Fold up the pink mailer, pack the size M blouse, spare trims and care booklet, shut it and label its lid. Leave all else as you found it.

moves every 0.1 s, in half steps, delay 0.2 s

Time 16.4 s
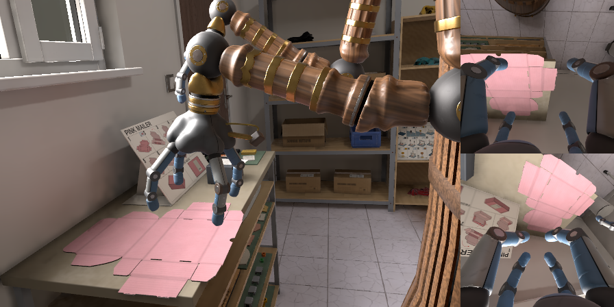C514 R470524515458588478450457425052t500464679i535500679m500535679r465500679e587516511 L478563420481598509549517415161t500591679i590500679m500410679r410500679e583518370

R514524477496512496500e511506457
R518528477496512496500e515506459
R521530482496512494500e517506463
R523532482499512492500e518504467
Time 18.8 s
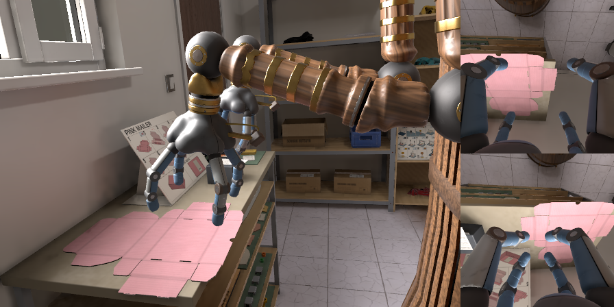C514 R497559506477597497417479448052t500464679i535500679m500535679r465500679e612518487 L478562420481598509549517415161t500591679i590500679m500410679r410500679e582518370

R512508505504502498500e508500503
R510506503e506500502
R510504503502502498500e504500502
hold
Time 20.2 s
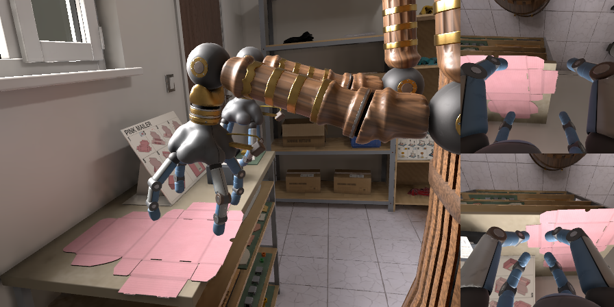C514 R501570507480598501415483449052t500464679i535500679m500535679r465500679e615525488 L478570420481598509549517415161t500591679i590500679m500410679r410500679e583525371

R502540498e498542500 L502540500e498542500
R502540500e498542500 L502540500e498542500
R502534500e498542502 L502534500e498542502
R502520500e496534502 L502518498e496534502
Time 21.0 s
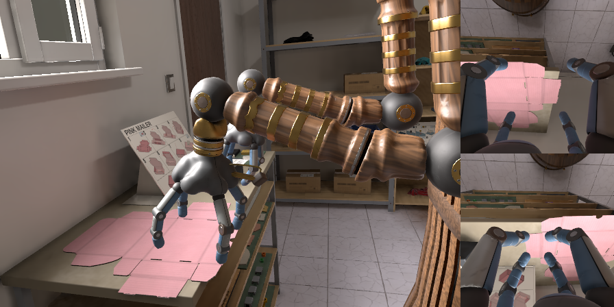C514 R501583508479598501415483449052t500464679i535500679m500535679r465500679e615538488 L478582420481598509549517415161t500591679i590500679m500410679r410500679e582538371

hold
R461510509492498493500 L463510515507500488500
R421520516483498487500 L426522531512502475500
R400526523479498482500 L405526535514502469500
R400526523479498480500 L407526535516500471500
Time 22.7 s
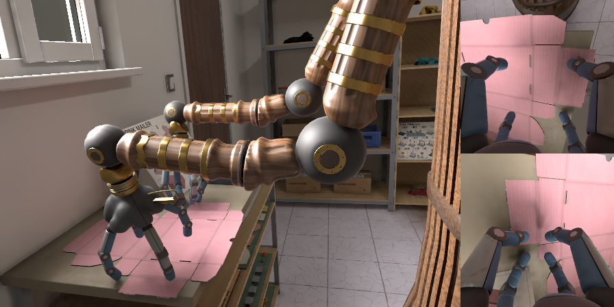C514 R458603517505595471414489451052t500464679i536500679m500535679r465500679e554526506 L447600433513596525553514417161t500591679i590500679m500410679r410500679e538534385

R502500500
Lr498500500
hold
hold
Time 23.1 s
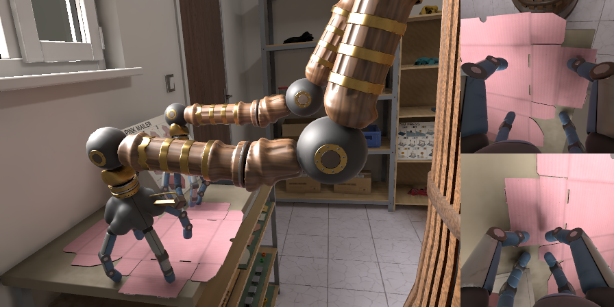C514 R458604517505596471414489451052t500464679i536500679m500535679r465500679e554526506 L447601433512596524553514417161t500591679i590500679m500410679r410500679e539534385

Rr498500500
R500500500
Lr497499500
Rr497500501
Lr497499501
hold
R502500498r497500502 L502504498
R502504498 L502508498r496499500
hold
R502504498
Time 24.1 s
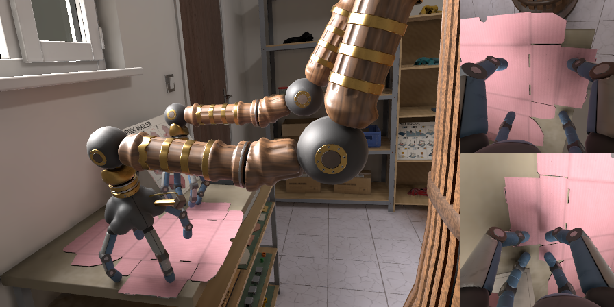C514 R457604517504596471414489451052t500464679i536500679m500535679r465500678e554526506 L447601433512596524553514417161t500591678i590500679m500410679r411500680e539534385

Rr496499502 L502508500r494499499
hold
R502504498r495499502
R506504496 L508506499r493498499
R515502493 L514504495r492498499
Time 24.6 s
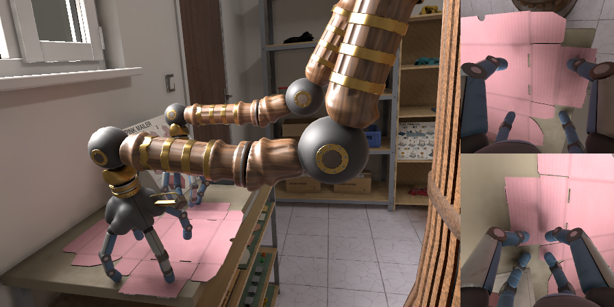C514 R457604517504596471414489451052t500464679i536500679m500535679r466500678e554526506 L447601433511597524554514417161t500591678i590500679m500410679r411500679e539534385

R527500490498502498500r495499503 L523502492
R537500489 L531500490502504496500
R547500485498502500500r496498502 L539500487r497504500
R557502484500504500500 L549500486502502496500r501504500
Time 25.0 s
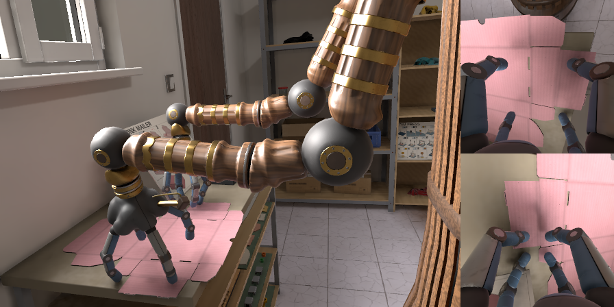C514 R460604516504596471413489452051t500464679i536500679m500535679r464501679e558529504 L450601432511596524553514416161t500591679i590500679m500410679r405496678e542536384

R559502484 L553500484502502496500r503505501
R557502486498502498500r498497501 L553502486r504504501
R549504488 L545502487500502496500r505503501
R539504491498502498500r499497500 L535502491r506503501
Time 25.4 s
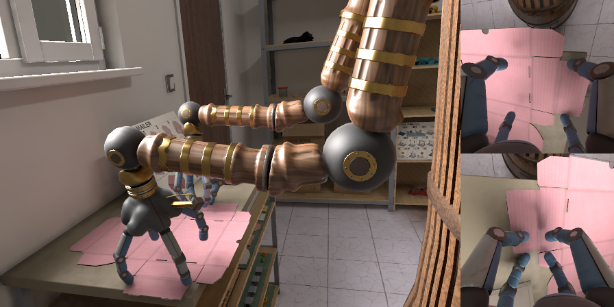C514 R471603513503596472412489453051t500464679i536500679m500535679r462501680e570533501 L459601429512596524551515415161t500591678i590500679m500410679r404499678e552538381

R527504494r500498500 L523502494r506503501
Rr500498500 L512502497r506502501
R506502498
Lr505501501
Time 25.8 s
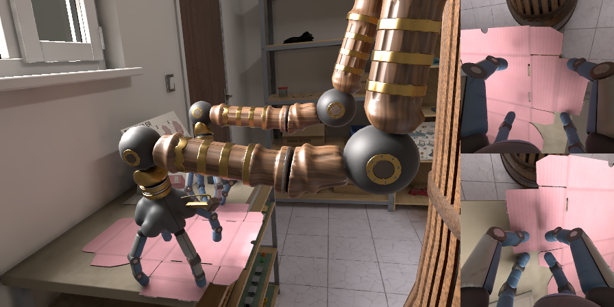C514 R478604511503596471412489454052t500464679i536500679m500535679r463500679e575535499 L465601427513596524550514415161t500591678i590500679m500410679r407501678e556538379

hold
R506502498 L508502501r505501501
R510502497r500498500 L512502499
R512502495 L514502497
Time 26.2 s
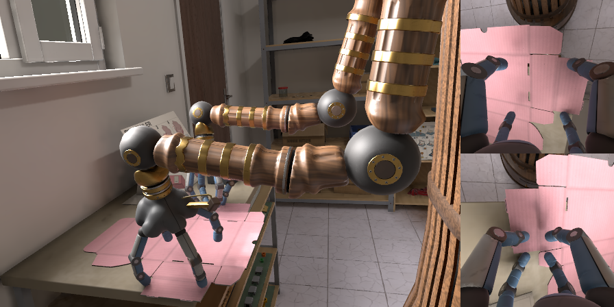C514 R478604511503596471412489454052t500464679i536500679m500535679r464500679e575535499 L465601427513596524550514415161t500591678i590500679m500410679r408501679e556538379

R514502495 L514502497r505501501
L510502497
Lr503500501
R504500498
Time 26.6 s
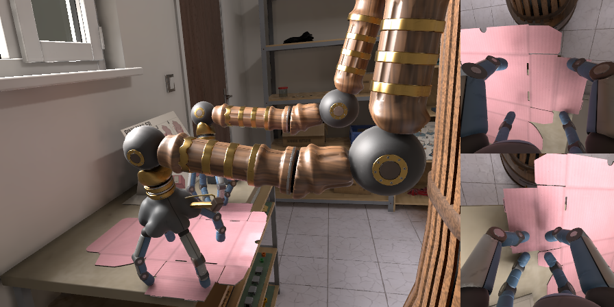C514 R480604510503596471412489454052t500464679i536500679m500535679r464499679e577536499 L467601427513596524550514415161t500591679i590500679m500410679r410501679e558538379

hold
Rr499499501
Rr499500501 Lr501500500
R502492496500500500500 L500484498502498496500r500501500
R503474488502498502500 L490452495504494494500
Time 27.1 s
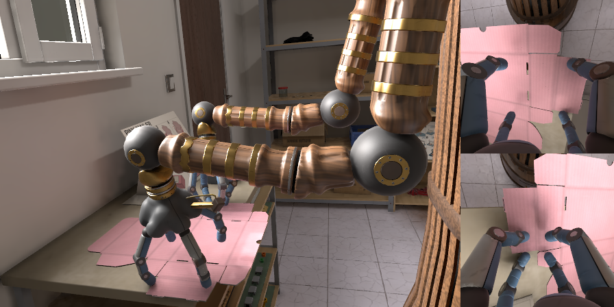C514 R480604510504596471412489454052t500464679i536500679m500535679r464499679e577536499 L467601427513596524550514415161t500591679i590500679m500410679r411500679e558538379

R504466474506496506500 L477436490509488491500r499500500
R509474461509496511500r501501499 L467444484513482485500r498499500
R512486449511494513500 L464458477515478481500
R514494441511494513500 L458464475518476479500
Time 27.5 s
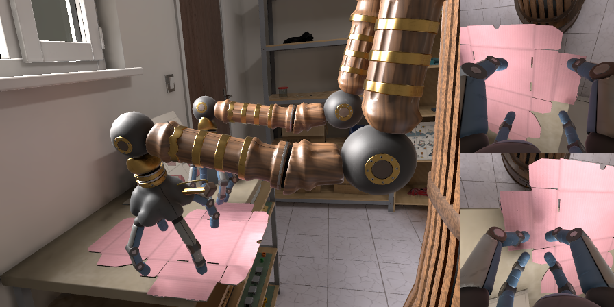C514 R481598505500597475413487452052t500464679i536500679m500535679r464499679e582537497 L463590425517594531559515420161t500591679i590500679m500410679r411500679e552538380

R517496439511494513500 L458468475518476479500
R517498439511494513500 L458468475517474481500
R514498441513492515500 L458468475517474481500
R514496441513494515500 L460468475515474481500
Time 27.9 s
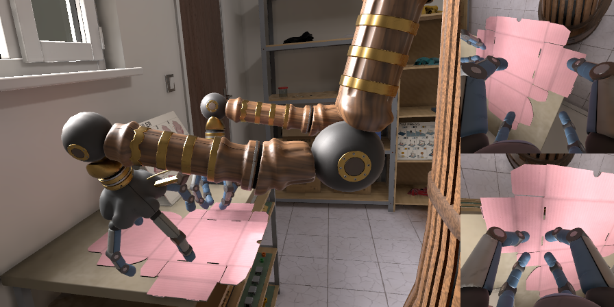C514 R483598493492598484417484447052t500464679i536500679m500535679r465500679e592538492 L454582420524585546575514435161t500591679i590500679m500410679r410500679e540535380

R517496439511494515500 L462470477516474479500e449484486
R519496439511494515500 L461472479516476479500e454484477
R516496441511494515500 L467478484516476479500e458486475
R516496441513492515500 L479486492514478477500e463486479
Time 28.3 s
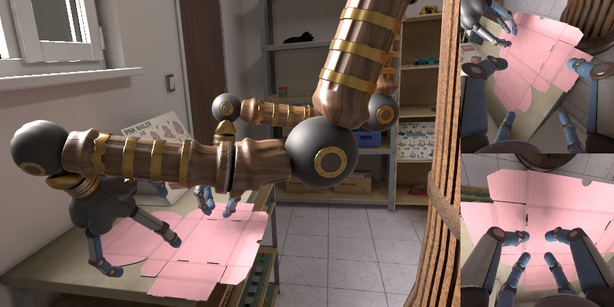C514 R486597480481598493422481441052t500464679i536500679m500535679r465500679e603539489 L445576416527575561588508452161t500591679i590500679m500410679r410500679e530532377

R516500443511492513500 L488494503514482473500e467486486
R514502449509494513500 L495502510512484471500e469488492
R513508463507496511500 L497506514512484471500e472488496
R508514477506498506500 L499508514512484471500
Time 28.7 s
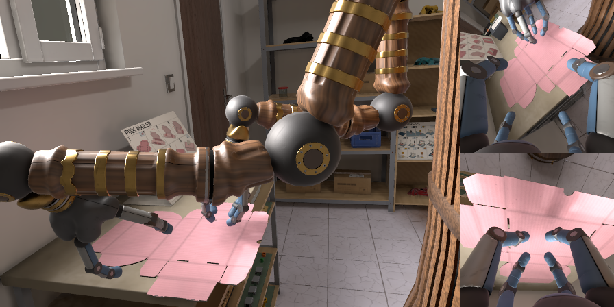C514 R488597467472596500427479435052t500464679i536500679m500535679r465500679e610539488 L441574416531562572594493466161t500591679i590500679m500410679r410500679e523529374

R505520488 L499506514510484469500
R504524496 L501508514510486469500
R504524500502500504500 L499506514512486471500
R506520500503500510500 L501506514512484471500
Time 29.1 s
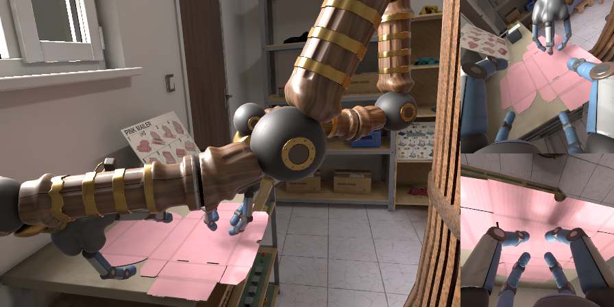C514 R489601464469595502428479434052t500464679i536500679m500535679r465500679e611539488 L440575419536547580593472475161t500591679i590500679m500410679r410500679e518527374

R508512501505500514500 L501506512510484471500
R510506501505500516500 L501506512510484471500
R508506499505500516500 L501506514510484469500
R508506499505500514500 L501508516510486469500
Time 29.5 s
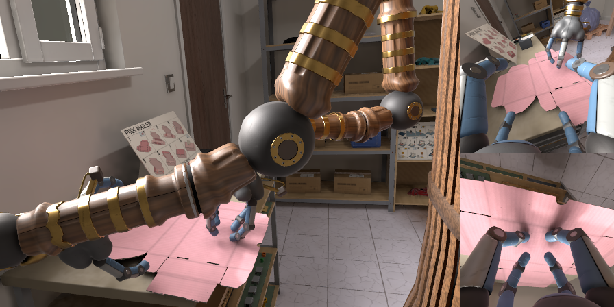C514 R489604464461592506430475433050t500465678i535501679m500535679r465500679e617538488 L440576422535532588586453483161t500591679i590500679m500410679r410500679e515525374

R506506500505500514500i501499500 L501508516512486471500
R506506500503500514500t500498501 L501506516512484471500
R506504500501500510500 L506508525510486475500
Rt500497502 L511510541507490482500
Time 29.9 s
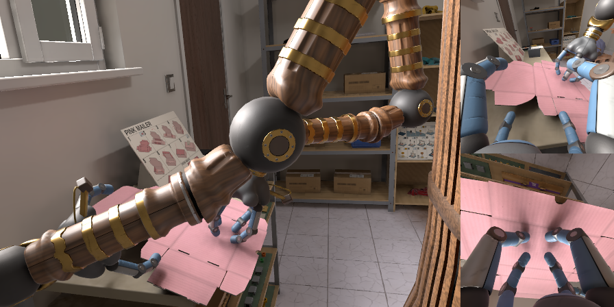C514 R490604463452587509433470432050t500466678i536500679m500535679r465500679e623537489 L439578425531516594574435487161t500591679i590500679m500410679r410500679e512523374

R502500502500500502500 L516512559505494490500
L519512570502496496500
R500502502 L519512568
Rt500496501 L518508557500498504500
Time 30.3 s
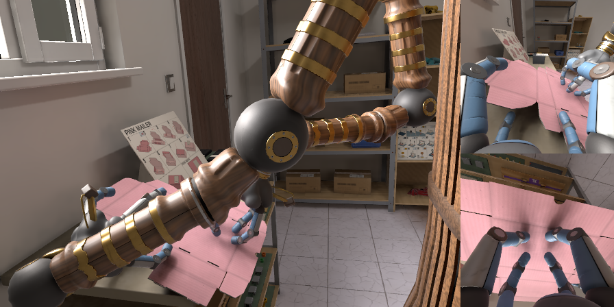C514 R490604463450586510434469432050t500465679i536500679m500535679r465500679e625537489 L442580437527509596568428487161t500591679i590500679m500410679r410500679e515525378

L513504541
L507500519502500502500
hold
Rt500496502
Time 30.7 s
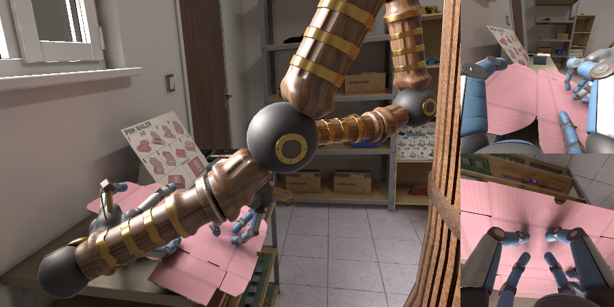C514 R490604463450586510434469432051t500465678i536500679m500535679r465500679e624537489 L445582446527509596570429487161t500591679i590500679m500410679r410500679e518527381

hold
Rt500495502 Lr499500499
hold
L504498504
hold
Rt500495502
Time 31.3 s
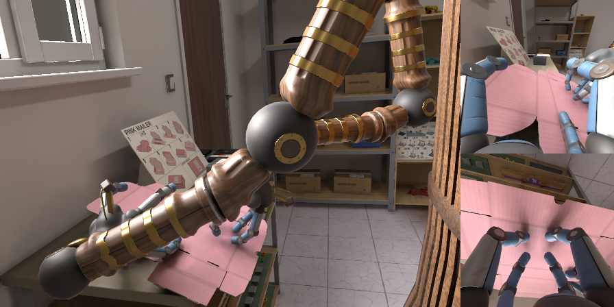C514 R490604463450586510434469432051t500465679i536500679m500535679r465500679e624537489 L444582446526509596570429487161t500591678i590500679m500410679r410500679e518527381

Lr499499500
hold
L502498502500500502500
L508498501503500516500
R500502504 L514498497508500529500
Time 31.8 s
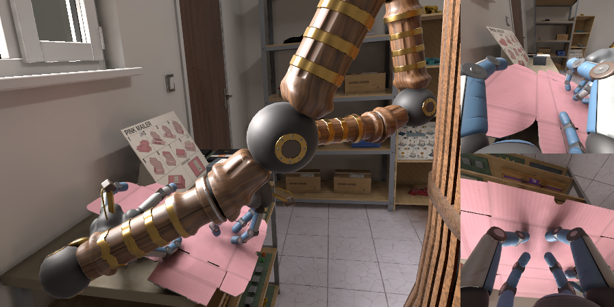C514 R490604463450586510434469432051t500465679i536500679m500535679r465500679e624537489 L445582446526509596570430487161t500591678i590500679m500410679r409500679e518527382

R496494504495500490500t500494502 L516504497508502531500
R492484505491500479500 L514508501508504527500r500499500
R494476506492500475500t500496502 L512512501506506523500r499498500
R502472502492498477500t500502499 L512514501506506523500
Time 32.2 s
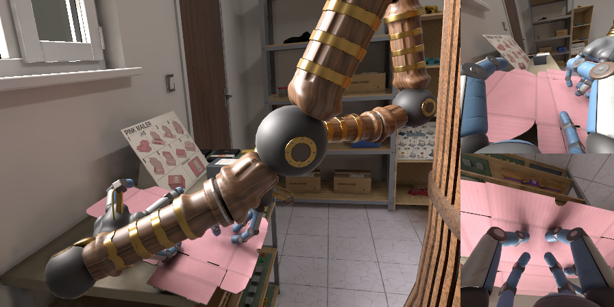C514 R490603463455589508432472433055t500461680i536500679m500535679r465500679e620538488 L447582446526509596581444484162t500591678i590500679m499409679r410502679e522529381

R516472497493500483500t500504498 L516514499506506523500r497495500
R528476496495502492500t500507498i498500500m500497500r502500500 L518514499504506524500m503502501r495494499
R536482499490506497500t500507499i496500500m500495500r505500500 L522510500504506528500m503503501r493493499
R536488503486510503500t500505500m500495500 L528506498506508533500m504504501r491493498
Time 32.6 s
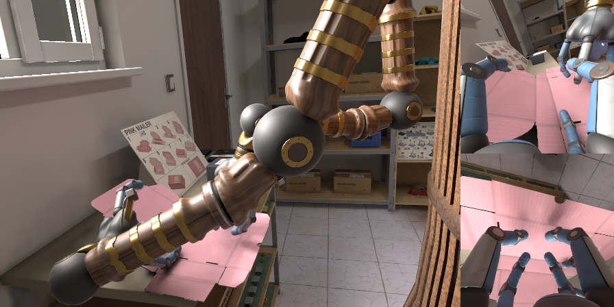C514 R492598463468595503428478434053t500462679i536500679m500535679r465500679e616538488 L450586445528509595588457478164t500591678i590500679m498407678r414504680e521528381

R531494508481514507500t500505500i495500500m500495500r505500500 L530504498505510534500r488492498
R529500512475518508500t500501500i499500500m500498500r501500500 L530504500503512536500m503506501r484491497
R527504516473522510500t500507497i490500496m500489495r510500496 L530506500501512536500r480490496
R527504518473522510500t500502500i498500500m500499500r501500500 L530506500501512534500m502507501r476490495
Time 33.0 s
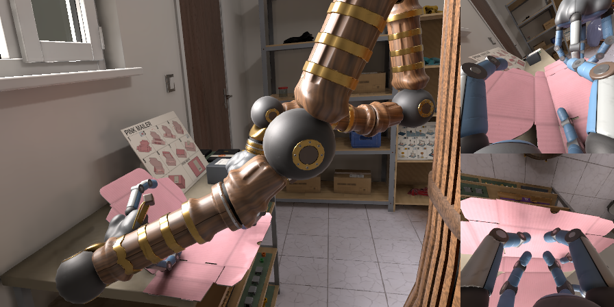C514 R499596463465594494424468443041t500469679i531500679m500530679r470500679e627536488 L455586445531513594593478472165t500591679i590500679m500406678r422503681e527531380

R527504516473520510500t500505498i493500497m500493497r507500497 L530506500503514534500r472491494
R527504516473522510500t500509496i487500494m500487494r513500494 L530506500503514534500m501507501r469492493
R527504514473522510500t500498501i502500501m500503501r497500501 L530506502501514534500r467492492
R527504516473522510500m500507503r494500503 L528506502501514534500m501505501r465494491
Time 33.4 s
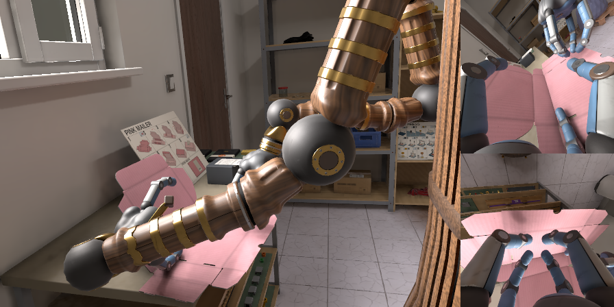C514 R504597466456588482419453465031t500474677i526500677m500524677r475500677e641533485 L461586444534520592594500465162t500591679i590500679m501409679r423500681e534533380

R527504516473522510500i509500505 L518508501502510522500r464494490
R527504516473520512500 Lm501502501r464496490
R527504514473520512500 L502508502r464497489
R527504514473522510500 Lm501500501r463497489
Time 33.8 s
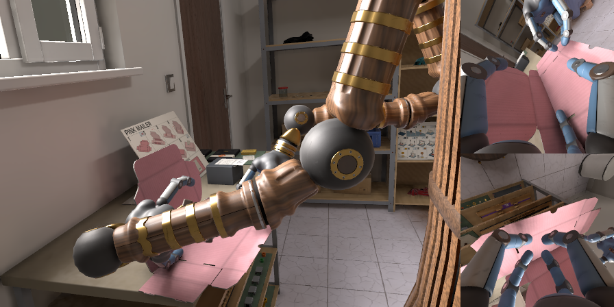C514 R510597469446580473419442489036t500471679i528500678m500527678r472500678e652528482 L465587444536525590590516459159t500591679i590500679m501412679r418497680e538535379

R527504514473522510500 Lr462498488
R525504514473522510500 Lr462498488
R525506514473520510500 Lm500500499r461499487
R527506514473520510500
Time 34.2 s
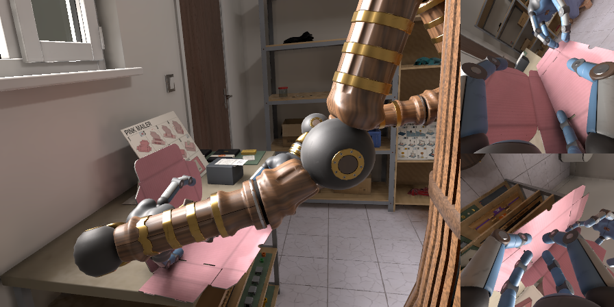C514 R515598472435569468425436515038t500471679i529500679m500528678r472500678e661522481 L466586444536525590590516459160t500591679i590500679m501411680r415498680e538535380

R527506512473522510500 L500512500500502502500m500499499r461499486
R525504514473522510500 L500512500r460499486
R525504512473522510500 Lr459499485
R525504512473522510500
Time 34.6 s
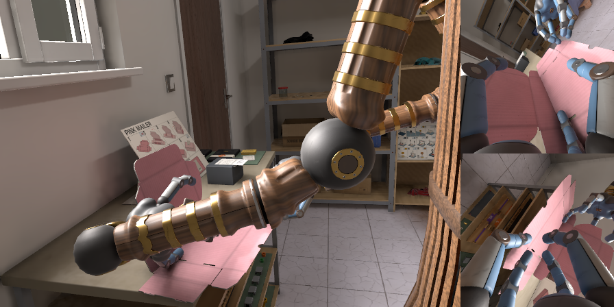C514 R521599475425557466434436540038t500471679i529500679m500528678r472500678e669518483 L466586445536526590590517459161t500591679i590500679m500410679r414498680e538535380

R525506512473520510500 Lm501500500r459500484
R525506512473520510500 Lr459500484
R523510512477520512500 Lm501499500r458500484
R518516507481516517500
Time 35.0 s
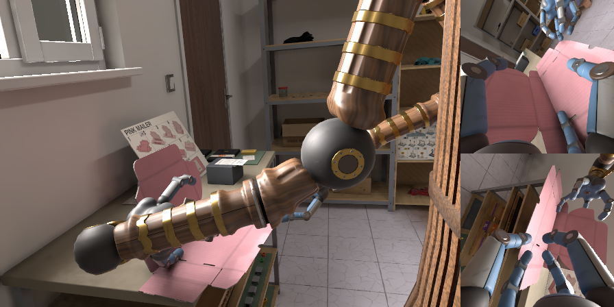C514 R526599478416544469446442562038t500471679i529500679m500528678r472500678e674514486 L466586445536526590589517459161t500591679i590500679m500410679r412499680e538535380

R510526503488510523500 Lm501500501
R504534502498506528500 Lr458500483
R502542502504504532500
R500544502508500533500 Lr457500483
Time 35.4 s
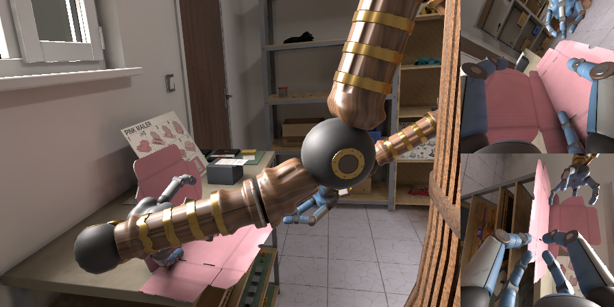C514 R530603480408528473462444573038t500471679i529500679m500528678r472500678e667517469 L466586445537526589589517459163t500591679i590500679m500408679r412499680e538535380

R498528502507500521500r498500501
Lm501501500r457500483
Lr456500483
hold
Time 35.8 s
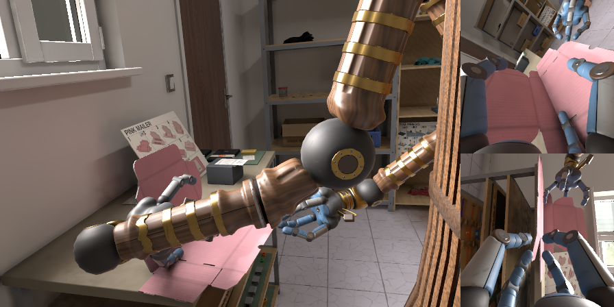C514 R530610480404511476475435571038t500471679i529500679m500528678r472500678e656522464 L466586445537526589589517459162t500591678i590500679m500409679r412500680e538535380

hold
Lr456500482
R496500498
hold
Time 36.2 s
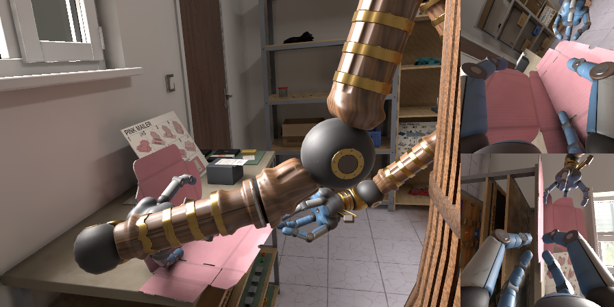C514 R530610480404512475474435571038t500471679i529500679m500528678r471500679e656522464 L466586445537525590589517459162t500591678i590500679m500409679r411500680e538535380

R496500500
Lm501501499r455500482
hold
hold
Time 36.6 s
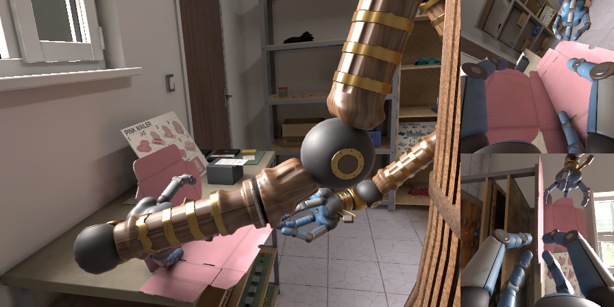C514 R530610480404512475474435571038t500471679i529500679m500528678r471500679e656523464 L466586445537525590589517459162t500591679i590500679m500409679r411500680e538535380

Re505500510
Re511500519
Re510500523
Re510500523 Lm501500501
